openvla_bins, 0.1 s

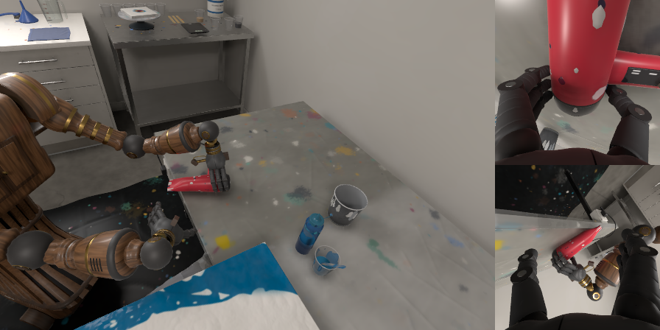R -245 188 862, -10 -12 99, -85 -51 -15, 126, tips 0 -75 145, 23 74 147, 0 74 147, -23 74 147. L -112 70 1082, 14 84 52, -9 -52 85, 83, tips 0 53 145, 23 -46 146, 0 -47 147, -23 -48 147. Camera 1595, 10 -72 -69

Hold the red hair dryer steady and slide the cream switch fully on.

128 128 128 128 128 128 255 128 128 128 128 128 128 128 128 128 128 128 128 128 128 128 128 128 128 152 128 127 128 128 129 128 128 129 128 128 129 128
